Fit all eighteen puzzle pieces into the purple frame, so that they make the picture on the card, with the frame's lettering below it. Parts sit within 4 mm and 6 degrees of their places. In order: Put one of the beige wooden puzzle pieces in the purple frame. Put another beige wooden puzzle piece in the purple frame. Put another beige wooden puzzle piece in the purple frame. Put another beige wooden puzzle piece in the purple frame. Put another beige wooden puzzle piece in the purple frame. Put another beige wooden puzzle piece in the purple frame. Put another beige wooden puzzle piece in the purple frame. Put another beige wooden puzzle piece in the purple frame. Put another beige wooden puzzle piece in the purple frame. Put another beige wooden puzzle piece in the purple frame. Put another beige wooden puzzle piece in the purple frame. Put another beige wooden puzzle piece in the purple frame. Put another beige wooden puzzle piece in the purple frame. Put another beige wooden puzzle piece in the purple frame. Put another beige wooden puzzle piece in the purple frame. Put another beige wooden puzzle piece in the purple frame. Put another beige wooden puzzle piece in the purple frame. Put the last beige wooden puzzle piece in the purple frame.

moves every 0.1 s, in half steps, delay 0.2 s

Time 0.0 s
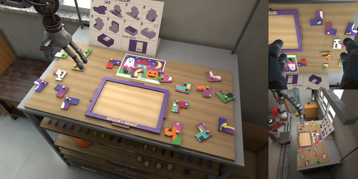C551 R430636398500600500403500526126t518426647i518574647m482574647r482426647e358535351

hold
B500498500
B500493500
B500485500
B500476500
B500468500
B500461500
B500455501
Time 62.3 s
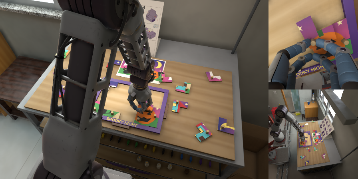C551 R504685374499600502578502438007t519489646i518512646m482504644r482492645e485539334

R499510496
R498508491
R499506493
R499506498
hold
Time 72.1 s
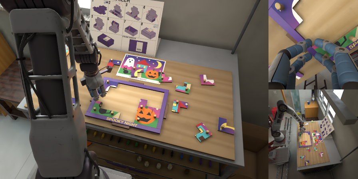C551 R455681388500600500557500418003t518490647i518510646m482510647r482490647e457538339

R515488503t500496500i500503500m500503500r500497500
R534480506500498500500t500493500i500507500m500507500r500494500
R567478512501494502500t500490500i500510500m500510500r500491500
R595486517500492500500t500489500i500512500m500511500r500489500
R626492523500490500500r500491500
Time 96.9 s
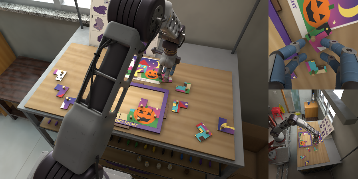C551 R538683420500600500550500587031t519476647i518524647m482524647r482477646e501563355

hold
R502510499t500502500i500498500m500498500r500501500
R502522499t500505500i500495500m500495500r500504500
R502528499t500505500
R499524498t500505500i500495500m500495500r500504500
R499518498t500505500i500495500m500495500r500504500
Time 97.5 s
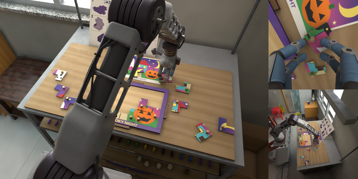C551 R538685420500600500550500587026t519479647i518521647m482521647r482478646e502564356

R500514500t500505500i500495500m500495500r500504500
Rt500505500i500495500m500495500r500504500
R500502500t500505500i500495500m500495500r500504500
Rt500504500i500495500m500495500r500504500
Rr500504500
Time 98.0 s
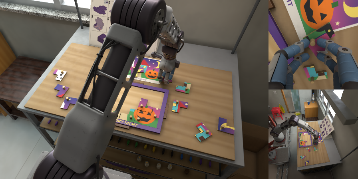C551 R538689420500600500550500587012t519486647i518514647m482514647r482484646e502565357

Rt500500499i500500499r500504501
Rt500505498i500494497m500496498r500504498
Rt500508496i500489495m500491495r500508496
Rt500511496i500485494m500488494r500510494
Rr500508496
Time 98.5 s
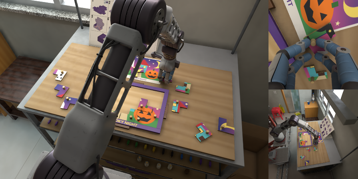C551 R538689420500600500550500587008t519488647i518513646m482509646r482490646e502565357

R500494500m500493497
R500480500t500509496
R500466500
R500456500
R495458497500496500500
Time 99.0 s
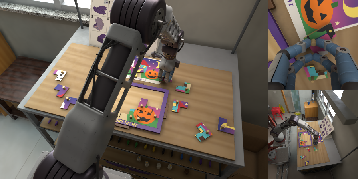C551 R538686420500600500550500587006t519489646i518512646m482505644r482493644e502563356

R487466490500490500500
R466478478500478500500
R445484465500466500500
R422490450500452500500
R408496439498442501500
